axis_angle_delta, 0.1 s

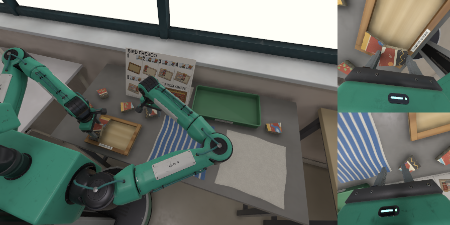R 495 -251 110, 0 -1 -100, 9 100 -1, 42. L 330 26 77, 0 1 -100, -95 -32 0, 73. Base. Camera 73 -499 838, 51 20 -84, 30 -95 -4

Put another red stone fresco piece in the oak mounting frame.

right position: 0.0 0.0 0.0
left position: -0.9 -2.9 -0.2; rotation: -0.03 0.02 -1.00 18.5; gripper: 6.9
base: 0.0 0.0 0.0
